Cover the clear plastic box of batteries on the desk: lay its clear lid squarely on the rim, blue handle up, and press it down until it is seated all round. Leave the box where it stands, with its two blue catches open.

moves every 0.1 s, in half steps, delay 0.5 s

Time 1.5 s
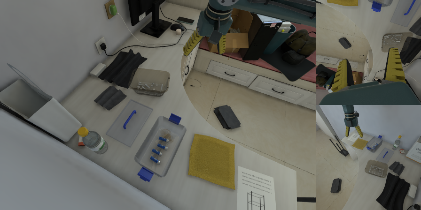C558 R542581356502599514400503495092e606523312

hold
B504500500
B514500500
B527500500
B539500500
B549500500
B557500500
B561500500
B561500499
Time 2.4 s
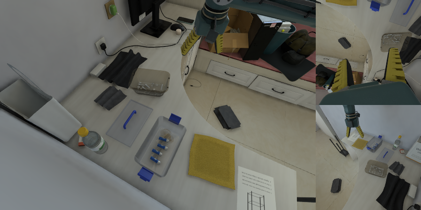C558 R537581359502599514400503495092e600523314

B557500499
B552501500
B543501500
B532500500
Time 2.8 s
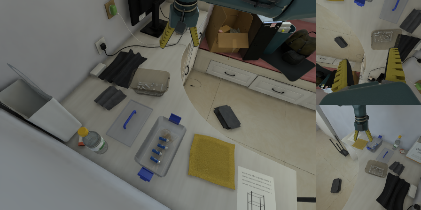C558 R515581370502599514400502495092e579523325

B520499500
hold
hold
hold
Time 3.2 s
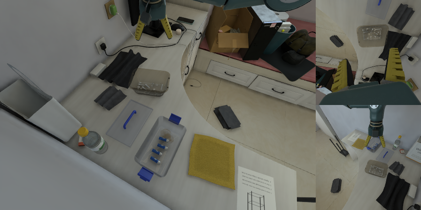C558 R494581381502599514400502495092e558523336

hold
hold
R499502498498500501460
R493508485492504506460
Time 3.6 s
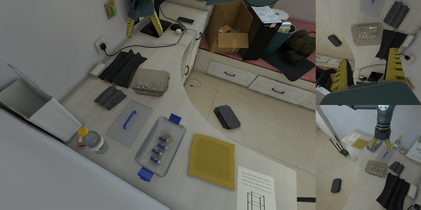C558 R490581383502599514400503495092e553523338

R487516471484506512460
R479530455472510521460
R472542438464514527466
R467550429456516529500
R465558424452516529500
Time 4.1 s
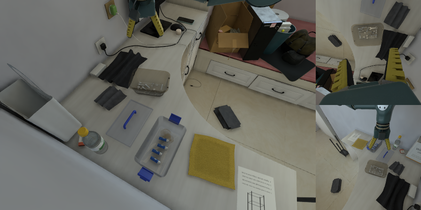C558 R490582383501599513400502495088e554523338

R465562424455516527500
R468566427461516520500
R468570431470518512500
R469572433478518506500
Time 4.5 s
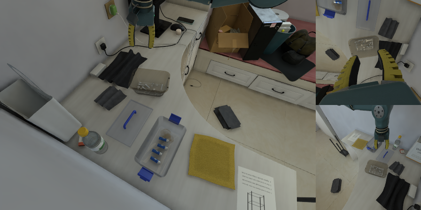C558 R484589371485598491401486506039e556523336

R473576436482516504500
R474578439483514501500
R475574446487512500500
R477566451488512499500
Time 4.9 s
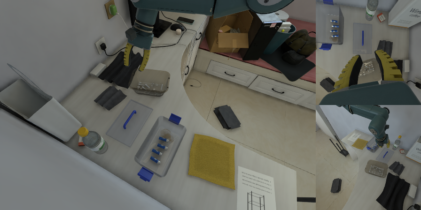C558 R477603355467587465406474524039e555526337

R485550463491510500500
R491534476494506501500
R497518488
hold
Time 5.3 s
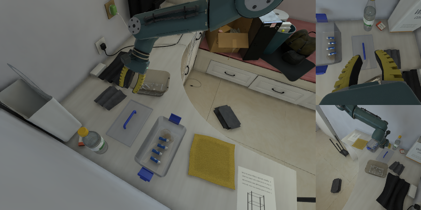C558 R471620341461582457410477538039e549530341

R500500500500500500500
hold
hold
R500510500e498508501
